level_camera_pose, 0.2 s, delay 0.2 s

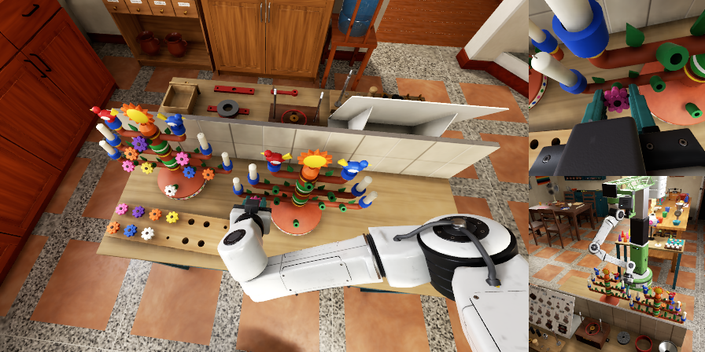R -25 597 219, 7 71 70, 99 0 -11, 34. Base. Head 20 63. Camera 719, 0 89 45, 100 0 0
R494649305507571570599500489034 B500500500 E500500

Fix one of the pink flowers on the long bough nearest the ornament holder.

R494649305507571570599500489046
